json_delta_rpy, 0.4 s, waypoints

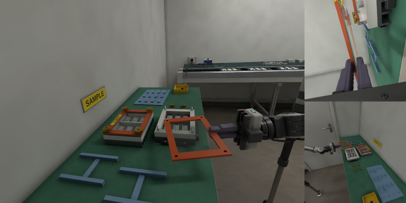R 695 174 82, 100 1 -2, -2 -1 -100, 8. Base. Camera 868 574 346, 0 -93 -36, -100 2 -6

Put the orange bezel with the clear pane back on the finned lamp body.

{"arm": {"position": {"x": 10.9, "y": -100.1, "z": -1.5}, "rotation": {"roll": 0.0, "pitch": -0.6, "yaw": -9.9}, "grip": 0.00}, "base": {"forward": 0.2, "left": -0.1, "turn_left": 0.0}}
